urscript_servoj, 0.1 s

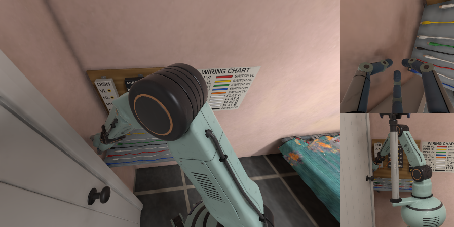R joints -33 27 108 -67 -6 -129, 506 381 1001, 48 48 -73, -47 -56 -68, 25, tips 0 -21 147, 17 10 146, -18 10 146. Torso joints 288. Base. Head -25 43. Camera 46 175 1544, 66 -31 -69, -42 -91 0
servoj([-0.5779, 0.4696, 1.8809, -1.1629, -0.1038, -2.2445])
rq_move(210)
set_thumb([0.000, -0.021, 0.147])
set_index([0.017, 0.010, 0.146])
set_middle([-0.018, 0.010, 0.146])
set_torso([0.288])
set_base([0.000, 0.000, 0.0000])
set_head([-0.4339, 0.7587])

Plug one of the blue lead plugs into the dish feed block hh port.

servoj([-0.5446, 0.5239, 1.9055, -1.2189, -0.2429, -2.3463])
set_index([0.018, 0.010, 0.146])
set_base([0.000, 0.000, -0.0006])
